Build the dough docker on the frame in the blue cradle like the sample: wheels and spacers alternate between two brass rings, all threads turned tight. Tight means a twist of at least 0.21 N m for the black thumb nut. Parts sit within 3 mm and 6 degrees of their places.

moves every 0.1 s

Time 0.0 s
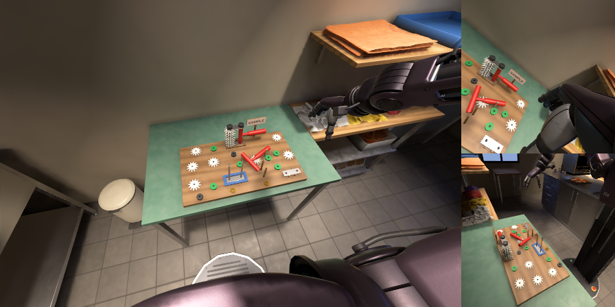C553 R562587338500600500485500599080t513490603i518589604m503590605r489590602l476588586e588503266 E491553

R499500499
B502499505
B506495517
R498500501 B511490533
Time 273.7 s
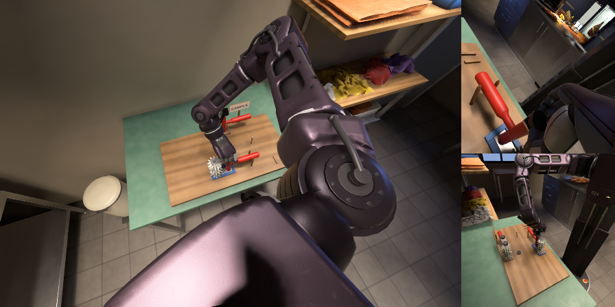C562 R494642320501600500554500416012t514521590i515556591m506536557r491534551l483533546e523553338 E461562

R499500499500565501500r500500498l500500498e564520493
R500500499500564501500m500500497r500500498
R500500499500565500500
R500500500500565500500r500501498l500501498
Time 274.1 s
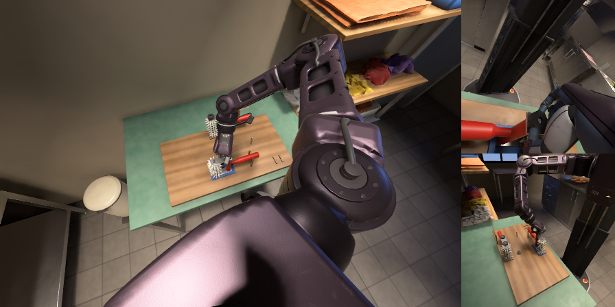C562 R493643320501600500470501405012t514522590i515556591m506536554r492534549l482533545e545559334 E461562

R500500500501565500500m500501499
R500500499501562501500
R500500499501552501500
R500500499500540501500m500501499r500501499l500501500
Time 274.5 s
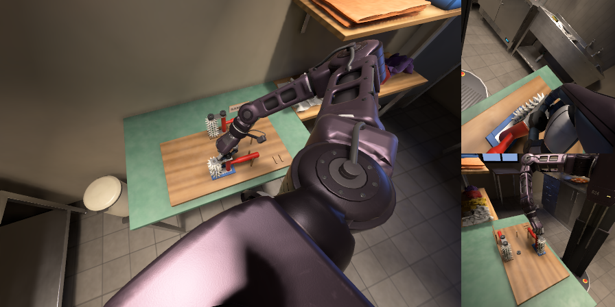C562 R494643321501600501415502447012t514522590i515556591m506537553r492535548l482534543e562558328 E461562

R499500499500532501500e518501489
R499500498500530501500
R500500497501530501500e518509486
R500500498500531501500
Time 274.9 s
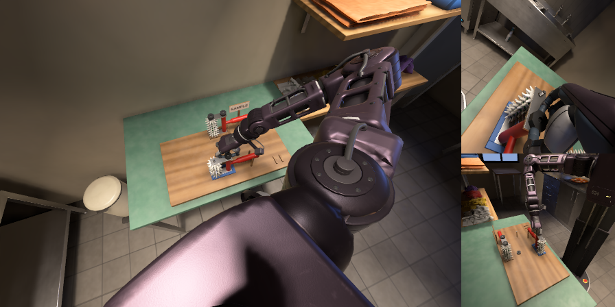C562 R494643320501600500400501492012t514522590i515556591m506538552r492536547l482535543e568559323 E461562

R500500498500532500500e515514486
R499500499501532500500
R500501499501538500500e506517491
R499500500501547501500
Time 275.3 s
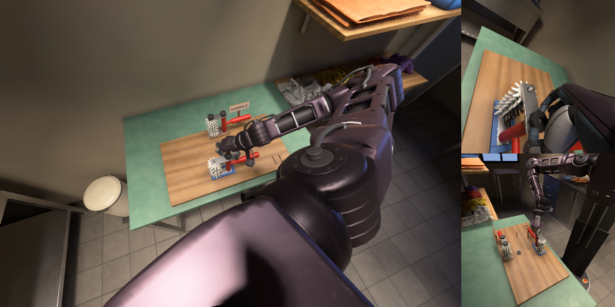C562 R494643320501600500408501538012t514522590i515556591m506538552r492536547l482535543e573564319 E461562

R499500500501545501500
R499499500501527501500
hold
hold
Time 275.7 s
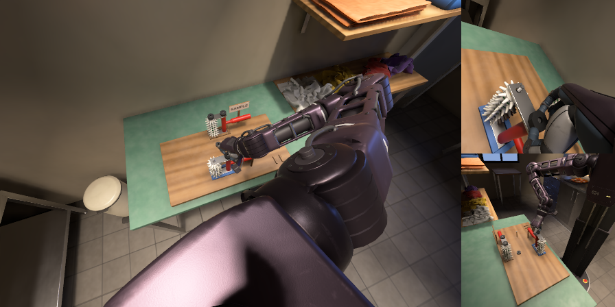C562 R494643321500600500425500566012t515522590i515556591m506538552r492536547l482535543e571569319 E461562

hold
Rt500505498i500494498
Rt500501500i500499500
Rt500498500i500502500
Rt499495501i500503500
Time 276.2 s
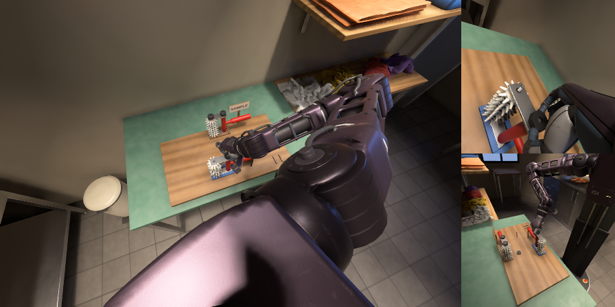C562 R494643321500600500425500566014t515521591i514557592m506538552r492536547l482535543e571569319 E461562

Rt499495500i500504500
hold
R499500499t500499499m500499503r500499502l500500501
Ri499501499m500498506r500499503l500500503
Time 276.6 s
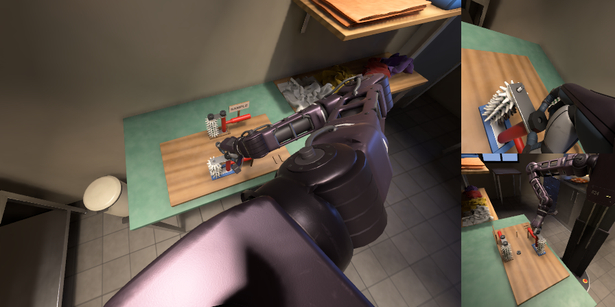C562 R494643321500600500425500566021t514516591i515562592m506538553r492535548l482535543e571569319 E461562

R499498499500497500500m500498506l500499503
R499495499500491500500m500500505r500499505l501498505
R499493499500481500500m500500504l501498503
R499494499500470499500r500500504l501499502
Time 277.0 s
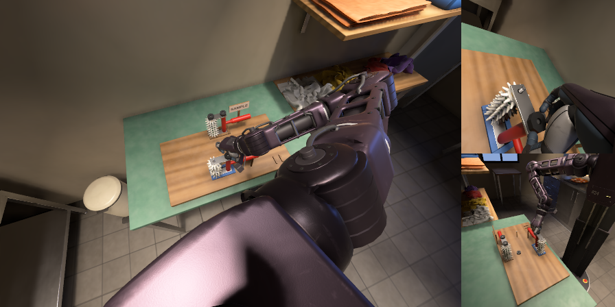C562 R494641320500600500418500557020t514516590i514562591m506536560r492534553l482533548e572567319 E461562

R499495499500462499500r500500502l500500502
R499495500500460500500
R498496500500463501500e497485506
R498498501500465501500m500500501e493489508
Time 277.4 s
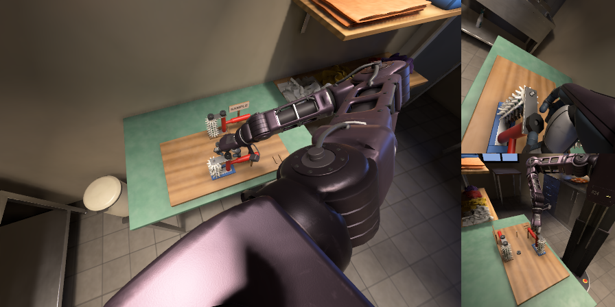C562 R494640320501600500400501509020t514516590i514562591m506536562r492534555l482533550e573561319 E461562

R498499501500467500500
R499500499500465499500
R498499498500462500500
R499500497499458500500
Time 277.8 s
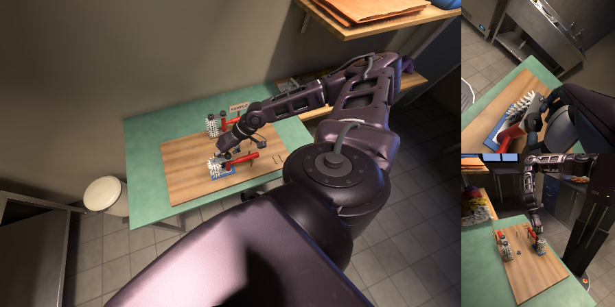C562 R494640321501600501407501464020t514516590i514562591m506536563r492534555l482533550e569560323 E461562

R498499497499452500500
R498499498499445500500
R498499498500440500500e459509520
R499500498500437500500
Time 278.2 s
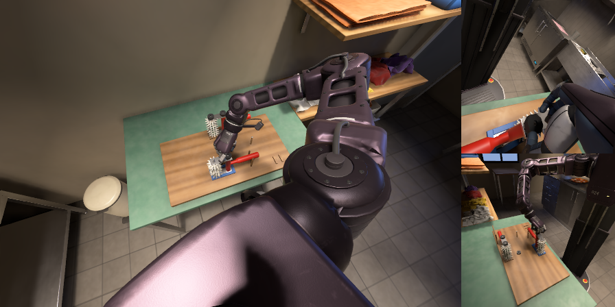C562 R493640320500600501444501417020t514516590i514562591m506536563r492534555l482533550e557564329 E461562

R499500498500437499500e450501519
R500500498500437499500e444489519
R500500499500437499500e438475518
R501499499501437499500e440473512
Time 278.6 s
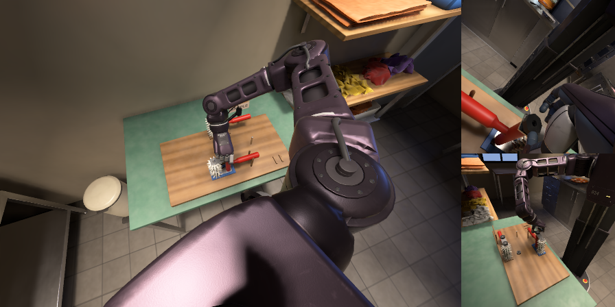C562 R493640319499600500535500406020t514516590i514562591m506536563r492534555l482533550e537560336 E461562

R501500500501437499500e440474506
R501502499501437499500e446479502
R502506499501436499500e448482498
R502507500501436499500e456489495
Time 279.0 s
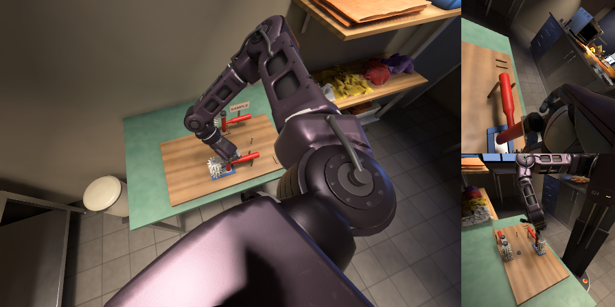C562 R494640320500600500593500464020t514516590i514562591m506536563r492534555l482533550e516551338 E461562

R501505500501451499500e471492496
R500503499501475500500e486500497
R500501499500492500500
R500500499500499500500
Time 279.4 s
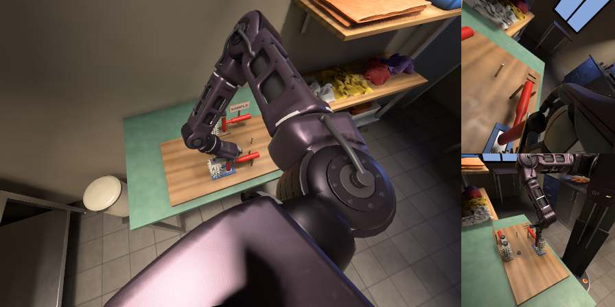C562 R494642320500600500600500508020t514516590i514562591m506536563r492534555l482533550e508550337 E461562

hold
R499500498500500500500t501507500i501493500
R499500498500495500500t500507500i500498500
R499501498500492500500t500509498i501492498m500500498r500500499l500500498
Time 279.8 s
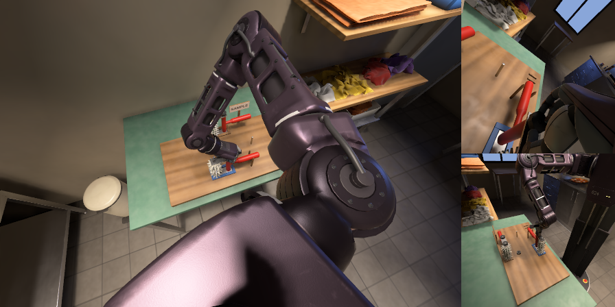C562 R494642320500600500600500509015t514519590i514559591m506536563r492534555l482533550e508550336 E461562

Rt499497500i500496501m500501500r500500501l501500500
R501500499500498500500t500499500i500498500
Rt501508497i502491496m500500499r500500499l500500499
Rt502518493i503485492m500500497r500500497l500500498
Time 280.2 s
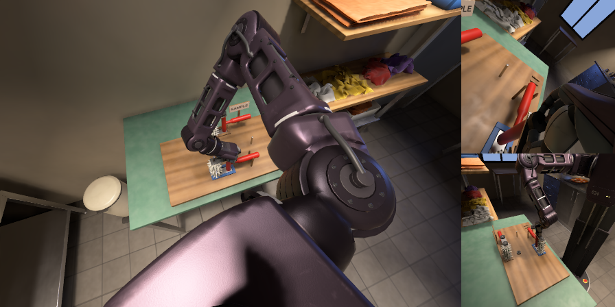C562 R494643320500600500599500516013t514520590i515556591m506537562r492534555l483533550e507550336 E461562

Rt502520492i503484491
Rt502520491i503482490m500500497r500500498l501500498
Rt502521490i504481489m500500497r500500498
Rr500500498l500500498
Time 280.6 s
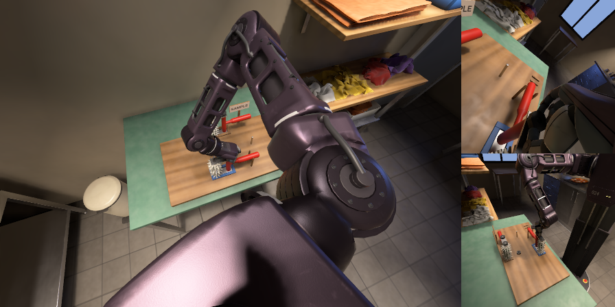C562 R494643320500600500599500516012t515521590i516556591m506537558r492534552l483533547e508550336 E461562

Rt502521490m500500497r500500498l500500498
hold
Rm500500498r500500498l500500498
R500501499500504500500m500500498r500500498
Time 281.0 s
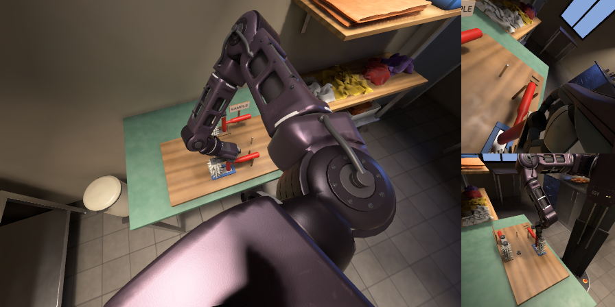C562 R494643320500600500599500516012t515521591i515556591m506537555r492533550l482533545e508550336 E461562

R500501499500508500500
R500501499500513500500
R500501499501516500500m500501499r499501499l500501499
R500501499500519500500
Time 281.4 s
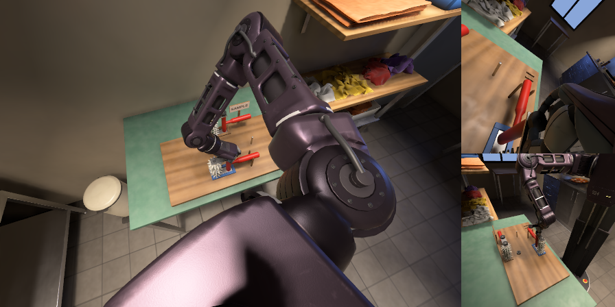C562 R494643320500600500600500501012t515522591i515556591m506537553r492534548l482533544e509551337 E461562

R500501499500520500500
R500501499500521500500
R500501499500521500500r500501499l500501500e507502501
R500501499500521500500
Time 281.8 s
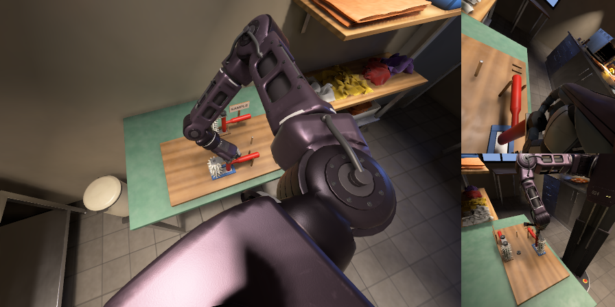C562 R494643320500600500597500474013t515521591i515556591m506538553r491535548l482534543e513552337 E461562

R500501499500521500500
R500501499500521500500
R500501499500522500500
R500500499500522500500
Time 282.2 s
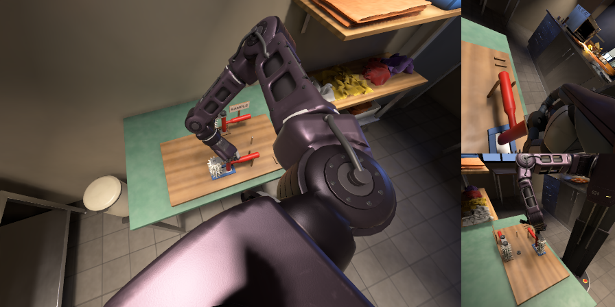C562 R494643320500600500587500452012t515522590i514556591m506538553r491535547l482535543e517553338 E461562

R499500499500522500500
R499500499501521500500e513500501
R500500499501521501500
R500500499501521501500
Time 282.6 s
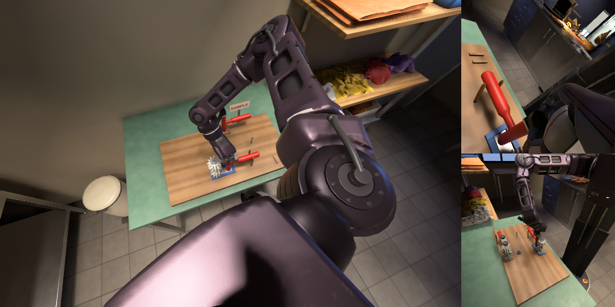C562 R494642320501600500570500429012t515522590i514556591m506538553r491535547l482535543e522552338 E461562

R500500500500521501500
R500500500500521500500
R500500499500521500500e521508498
R499500499500521500500
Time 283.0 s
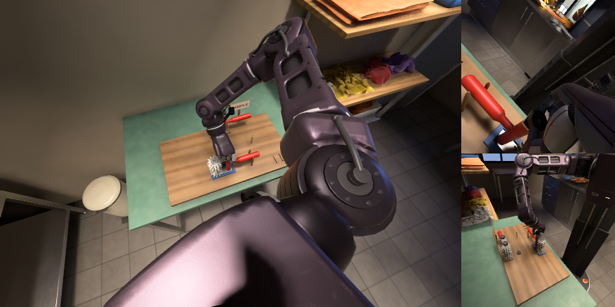C562 R494642320501600500544500410012t515522590i514556591m506538553r491535547l482535543e529554338 E461562

R500500499501521500500
R500501499501521501500e521507497
R500500499501521501500
R500500500500520500500
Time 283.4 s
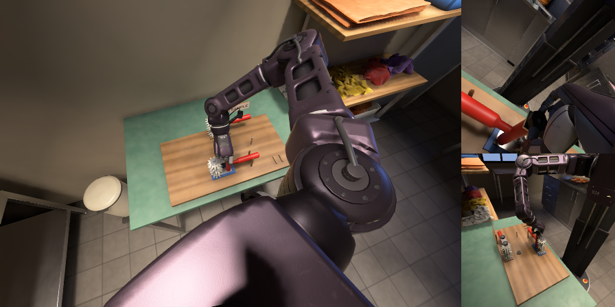C562 R494643320500600500517500401012t515522590i514556591m506538553r491535547l482535543e537558337 E461562

R500500500500521500500e521507495
R500500499501521500500
R500500499501521501500
R500500499501520500500
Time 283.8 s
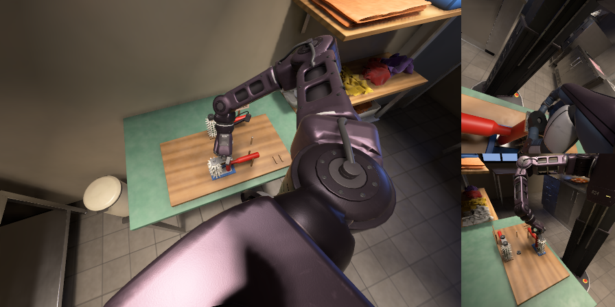C562 R493643320500600500492500400012t515522590i514556591m506538553r491535547l482535543e544559335 E461562

R500500500500521500500
R500500500500521500500
R500500499501521500500
R500500499501521500500
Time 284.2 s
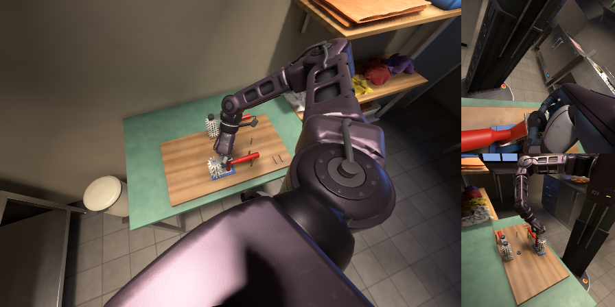C562 R493643320500600500462500408012t515522590i514556591m506538553r491535547l482535543e551559333 E461562

R500500499501521500500
R500500499500521500500
R500500499500521500500
R500500499501521500500
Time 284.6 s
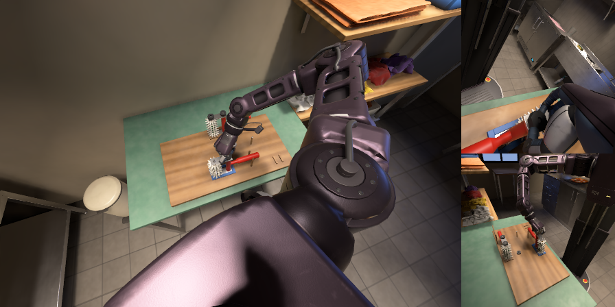C562 R493643320500600500437500422012t515522591i514556591m506538553r491535547l482535543e557559330 E461562

R500500499501520500500
R500500499500520500500
R500500499500521500500
R499500499500521500500
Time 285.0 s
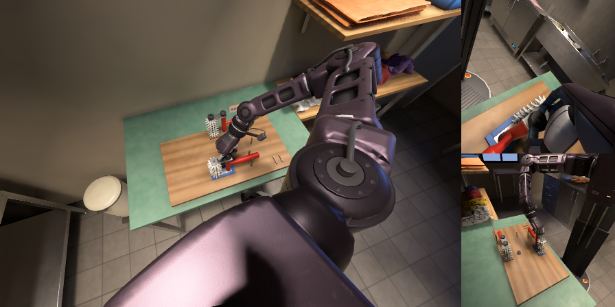C562 R493643320500600500418500442012t515522591i514556591m506538553r491535547l482535543e562559327 E461562

R499500499501521500500e513501492
R500500499500521500500
R500501499500521499500
R500501499500521499500
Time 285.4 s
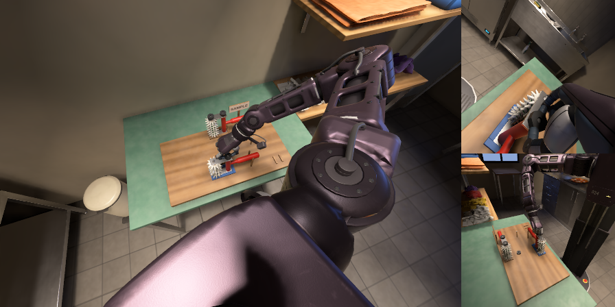C562 R493643320500600500405500468012t515522591i514556591m506538553r491535547l482535543e566558325 E461562

R500500499500520499500
R500501499500521500500
R500501499500521500500
R500501499500522499500
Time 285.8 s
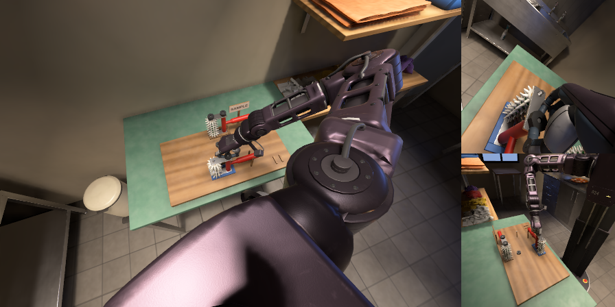C562 R493643320500600500400500491012t515522590i514556591m506538553r491535547l482535543e570559322 E461562

R500501499500521499500
R499501499500521499500
R499500499501521500500
R499500500501522500500
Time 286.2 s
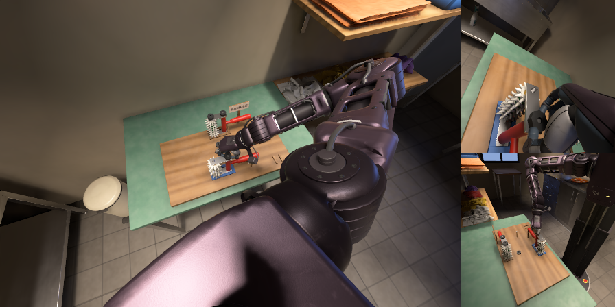C562 R493643320500600500403500522012t515522591i514556591m506538553r491535547l482535543e572562320 E461562

R499500500500522500500
R499500499500522499500
R500500499500521499500
R500500499500521499500
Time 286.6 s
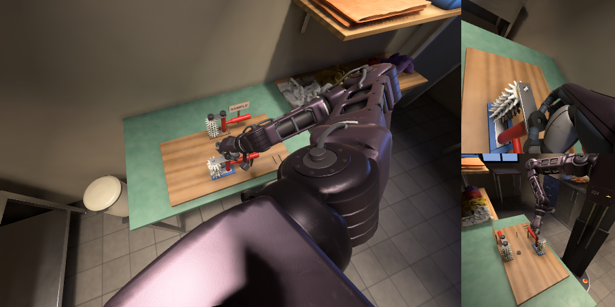C562 R494643320500600501413499549012t515522591i514556591m506538553r491535547l482535543e571565320 E461562

R499500499500519500500
R499500499500513500500
hold
hold
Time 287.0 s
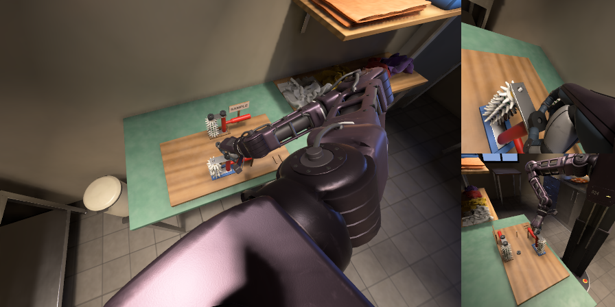C562 R494643321499600501423499564012t515522590i515556591m506538553r491535547l482535543e570567320 E461562

Rt501519491i504481489r500501500
Rt500510497i502490496
Rt500499500i501500500r500499500
Rt500498500i500502500r500499500
R499500499500500499500t500495501i499504500
